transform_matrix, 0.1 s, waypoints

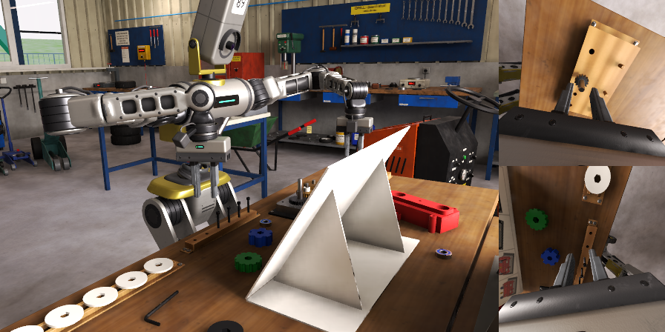R 330 -331 132, 1 0 -100, -89 -45 -1, 28. L 384 330 102, 0 0 -100, 99 17 0, 32. Base. Camera 944 -956 412, -60 76 -25, 79 61 -2
right matrix: 0.454 -0.891 0.006 0.330 -0.891 -0.454 0.004 -0.331 -0.001 -0.007 -1.000 0.132; gripper: 0.028
left matrix: -0.170 0.985 -0.001 0.384 0.985 0.170 0.000 0.330 0.000 -0.001 -1.000 0.102; gripper: 0.032
base: 0.000 0.000 0.000

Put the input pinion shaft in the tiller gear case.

right matrix: 0.462 -0.887 0.005 0.329 -0.887 -0.462 0.004 -0.330 -0.001 -0.007 -1.000 0.132
left matrix: -0.170 0.985 0.000 0.384 0.985 0.170 -0.001 0.331 -0.001 0.000 -1.000 0.090
base: 0.000 0.000 -0.001
